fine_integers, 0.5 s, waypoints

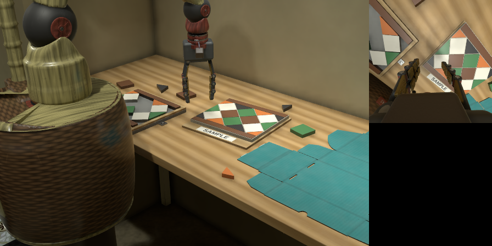R 497 75 92, -1 1 -100, 90 -44 -1, 65. Base. Camera -281 -1201 709, 44 79 -43, 86 -51 -5
49650,7549,9153,-26614,-16537,44,6522,0,0,0

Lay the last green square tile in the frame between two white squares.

61646,-7939,9139,-24506,-19625,8,6523,-2,-21,-3
